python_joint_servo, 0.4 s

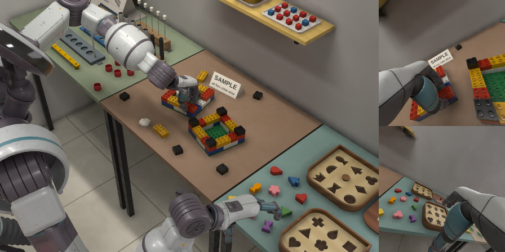R joints 38 31 33 133 38 -90 4, 598 -497 187, 37 -4 -93, 92 -11 38, 119, tips 21 -14 152, 30 130 154, 6 130 155. L joints 128 45 -112 114 46 -80 106, 757 184 54, 6 2 -100, -89 -46 -6, 26, tips 21 -35 153, 30 -80 155, 5 -81 154. Torso joints 378. Base. Camera 95 -1107 1281, 34 65 -68, 89 -46 -1
right.servo_j([0.661, 0.535, 0.585, 2.326, 0.670, -1.576, 0.066])
right.gripper.move(0.119)
right.move_thumb(0.021, -0.014, 0.152)
right.move_index(0.030, 0.130, 0.154)
right.move_middle(0.006, 0.130, 0.155)
left.servo_j([2.226, 0.779, -1.953, 1.984, 0.804, -1.391, 1.856])
left.gripper.move(0.026)
left.move_thumb(0.021, -0.035, 0.153)
left.move_index(0.030, -0.080, 0.155)
left.move_middle(0.005, -0.081, 0.154)
torso.move(0.378)
base.move(0.000, 0.000, 0.000)

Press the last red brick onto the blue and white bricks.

right.servo_j([0.663, 0.536, 0.580, 2.323, 0.667, -1.575, 0.067])
left.servo_j([2.202, 0.774, -1.956, 1.970, 0.784, -1.380, 1.862])
left.gripper.move(0.011)
left.move_thumb(0.024, -0.061, 0.144)
left.move_index(0.029, -0.062, 0.149)
left.move_middle(0.006, -0.072, 0.151)
